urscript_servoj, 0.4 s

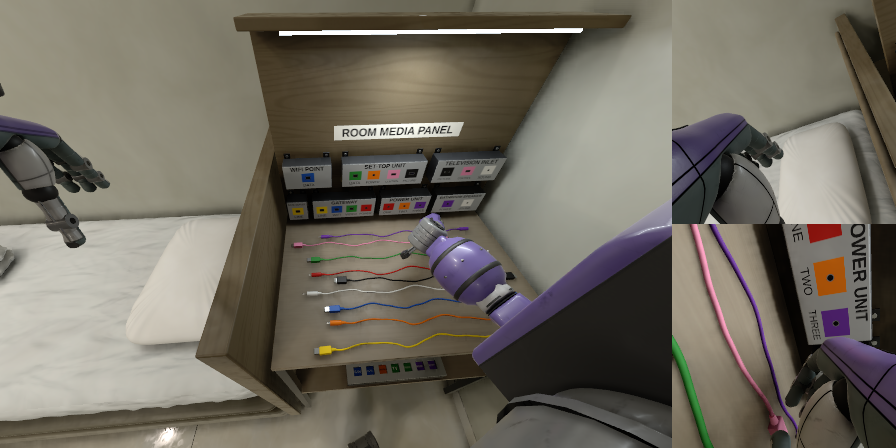R joints 17 36 0 90 -18 -67 22, 406 -551 819, -24 -64 -73, 92 -39 5, 14, tips 17 26 106, 17 68 108, 6 43 75, -10 40 66. L joints 98 45 -50 122 63 -107 61, 468 152 1187, 0 0 -100, -100 0 0, 96, tips 15 12 123, 21 -106 124, 4 -106 125, -13 -107 122. Torso joints 484. Base. Head -27 46. Camera 131 -36 1376, 62 -31 -72, -45 -89 0
servoj([0.2957, 0.6319, 0.0033, 1.5674, -0.3114, -1.1731, 0.3791]) # right
rq_move(217) # right
set_thumb([0.017, 0.026, 0.106]) # right
set_index([0.017, 0.068, 0.108]) # right
set_middle([0.006, 0.043, 0.075]) # right
set_ring([-0.010, 0.040, 0.066]) # right
servoj([1.7102, 0.7860, -0.8688, 2.1223, 1.0997, -1.8736, 1.0575]) # left
rq_move(0) # left
set_thumb([0.015, 0.012, 0.123]) # left
set_index([0.021, -0.106, 0.124]) # left
set_middle([0.004, -0.106, 0.125]) # left
set_ring([-0.013, -0.107, 0.122]) # left
set_torso([0.484])
set_base([0.000, 0.000, 0.0000])
set_head([-0.4670, 0.7987])

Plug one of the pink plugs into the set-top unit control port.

servoj([0.3066, 0.6422, 0.0161, 1.5202, -0.3137, -1.1417, 0.3871]) # right
rq_move(216) # right
set_thumb([0.018, 0.026, 0.106]) # right
set_ring([-0.010, 0.040, 0.067]) # right
set_base([0.000, 0.000, -0.0001])
